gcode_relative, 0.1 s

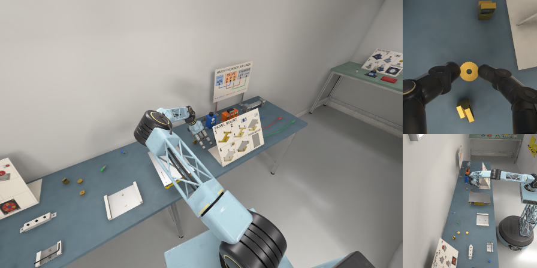R 849 -211 67, -4 -44 -90, -100 9 0, 23, tips 0 -25 176, 30 111 168, 0 21 178, -30 117 164. Base. Camera 17 170 928, 67 -30 -68, -40 -92 0

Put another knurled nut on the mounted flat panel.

G91 G1 X-3.4 Y6.3 Z12.7 A1.2 B0.0 C1.5 S8.1
